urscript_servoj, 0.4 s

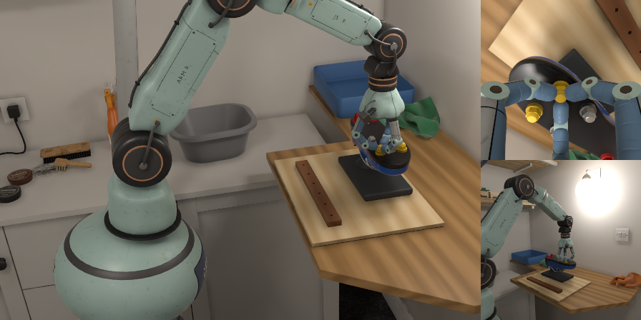R joints -10 21 93 -2 58 -103, 498 84 1050, 0 -1 -100, -40 92 -1, 11, tips 0 -14 132, 12 7 131, -12 7 132. Torso joints 291. Base. Camera 184 -1139 1690, 0 89 -46, 100 -4 -7
servoj([-0.1712, 0.3747, 1.6296, -0.0317, 1.0170, -1.7935])
rq_move(235)
set_thumb([0.000, -0.014, 0.132])
set_index([0.012, 0.007, 0.131])
set_middle([-0.012, 0.007, 0.132])
set_torso([0.291])
set_base([0.000, 0.000, 0.0000])

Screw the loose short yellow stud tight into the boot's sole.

servoj([-0.1711, 0.3731, 1.6356, -0.0320, 1.0076, -0.8572])
rq_move(255)
set_thumb([0.000, -0.011, 0.130])
set_index([0.009, 0.006, 0.130])
set_middle([-0.009, 0.004, 0.130])
